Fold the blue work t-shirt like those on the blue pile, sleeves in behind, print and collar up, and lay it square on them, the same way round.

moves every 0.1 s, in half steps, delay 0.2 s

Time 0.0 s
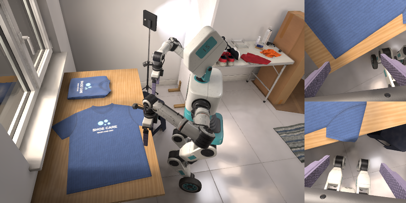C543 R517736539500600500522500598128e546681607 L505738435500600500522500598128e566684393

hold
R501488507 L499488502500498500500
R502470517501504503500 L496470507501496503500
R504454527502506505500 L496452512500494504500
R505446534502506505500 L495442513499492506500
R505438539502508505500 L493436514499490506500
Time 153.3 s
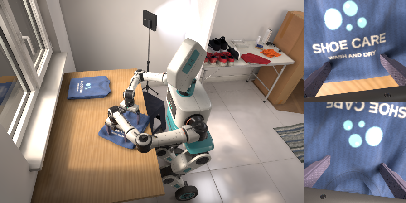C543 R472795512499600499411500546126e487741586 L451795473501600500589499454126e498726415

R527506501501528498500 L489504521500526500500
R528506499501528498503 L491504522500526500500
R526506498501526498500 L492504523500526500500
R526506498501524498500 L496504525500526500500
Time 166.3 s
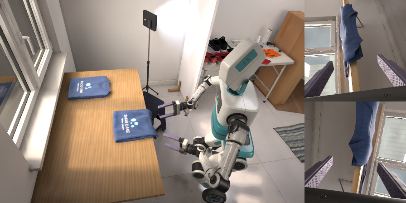C543 R527800542404514477487401498113e639769612 L535800476412510547513599502112e601759377

R492504494498500517500 L492506507496500516500
R494504495497500514500 L493504505498500512500
R496500498498500508500 L495502504499500506500
hold
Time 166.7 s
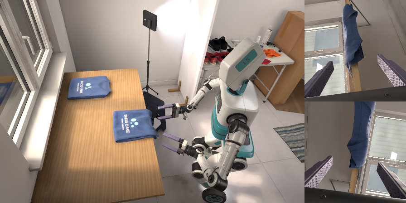C543 R525802540403501477499400500113e639775607 L533801477412501547501600500112e600764380

hold
hold
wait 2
R489500499 L493500501
R481500497 L483502502
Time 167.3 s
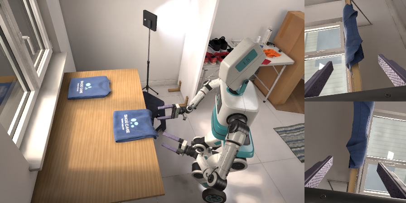C543 R525801540403500477500400500113e639775607 L533801478412501547501600500115e600764381

R475500496 L477502506
R472498497 L476500508499500502500
R469498495 L473500508
R469498495 L470500509
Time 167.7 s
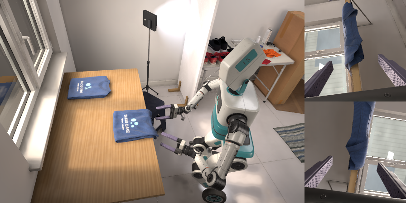C543 R520801540403500477500400500113e636776605 L529802479412500547500600500115e599765382

R467498494502500501500 L469500511500498500500
R467498494 L468500513
R467498494 L467500512
R466496496 L468498515e478500516
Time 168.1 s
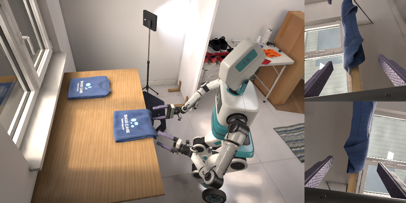C543 R513801538403500477500400500113e631777602 L522802481411500546500600500115e596766385

R469496495 L469500515
R471496494 L469496515
R474498493 L471496512
R476498494 L476496512
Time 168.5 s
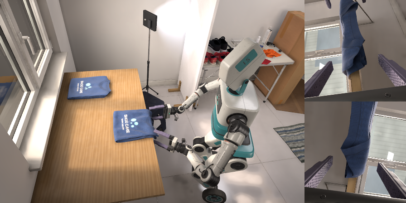C543 R506800537403500477500400499113e627777599 L515801484411500546500600500115e592767389

R478496495 L480498512
R483496498500502500489 L481496510500500500488
R492492498 L488492505
R498486499500500500477 L498486504500500500477
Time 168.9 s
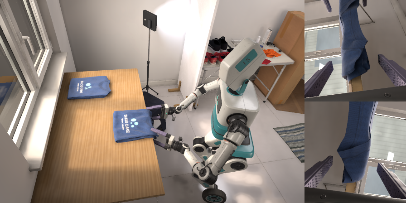C543 R501799536403500478500400500113e623777596 L510800487411500546500600500115e590767391

R500482500 L502484501
R500484500500500500490 L503484499500500500466
R506490501 L509486500
R512494502500500500490 L516490499500500500490
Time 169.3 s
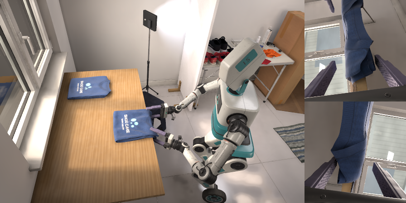C543 R501796536402500478500400500080e623777597 L510797487411500546500600500081e590766391

R514498503e505492512 L520494501
R514498503500500500491e505494512 L520496501500500500490
R512496502 L517494502
R510494503500500500490 L513494500500500500490
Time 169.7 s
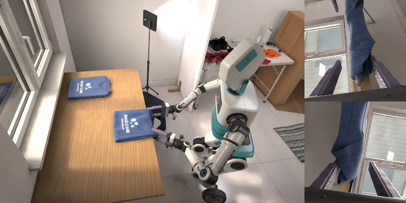C543 R504795537403500478500400499061e624776599 L514796488411500546500600500061e591766389

R506494501 L509492500
R504496500500500500491 L504494500500500500491
R504496502 L502494501
R502494501 L500494500
